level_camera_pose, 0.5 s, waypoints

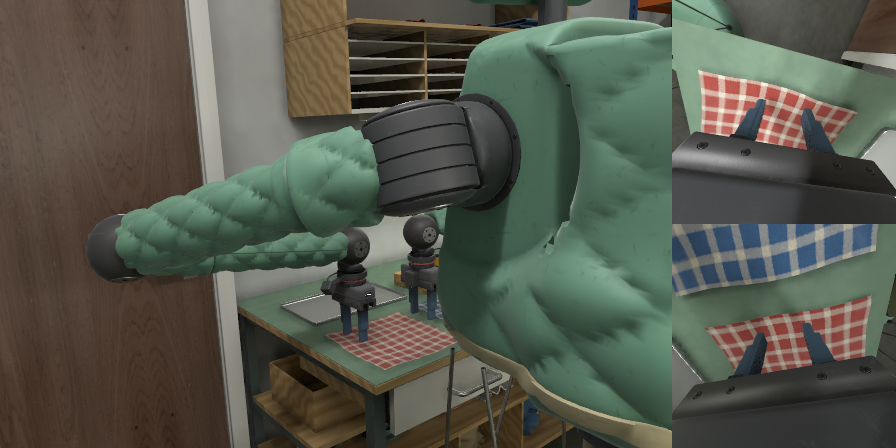R 194 503 1325, 0 100 0, 58 0 -82, 51. L 17 500 1206, 0 100 0, -58 0 81, 51. Base. Camera 1346, -1 19 98, 100 6 0
R549626581500600500558500418051 L504625551500600500442500581051 B500500500

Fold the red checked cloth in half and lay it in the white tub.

R549633581 L504633551500600500443500582051
